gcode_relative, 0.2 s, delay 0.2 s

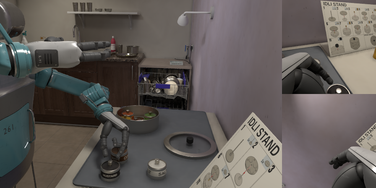R 445 -158 407, 19 98 9, 98 -18 -10, 96, tips 15 -12 123, 21 106 124, 4 106 125. L 494 -74 74, -10 -66 -74, -99 14 0, 13, tips 15 -27 124, 15 -66 125, 6 -43 74. Camera 606 -710 456, -4 96 -29, 100 5 2

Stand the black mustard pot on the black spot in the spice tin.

T1 G91 G1 X0.0 Y0.1 Z0.0
T2 G91 G1 X-0.5 Y-2.2 Z-2.8 A0.0 B0.0 C0.0 S3.3
T2 M100 (thumb) 0.1 -1.7 0.0
T2 M100 (index) 1.2 3.9 0.1
